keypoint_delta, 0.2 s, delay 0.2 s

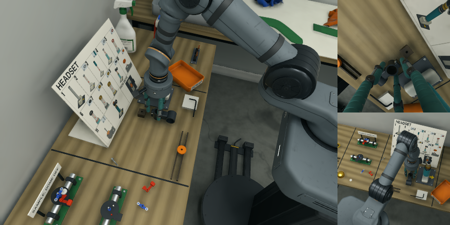R 13 753 552, 0 100 0, -98 0 21, 52. Base. Camera 792, 7 81 59, 100 -8 0

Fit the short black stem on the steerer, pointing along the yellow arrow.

R500509500500500500500499500 B500500500
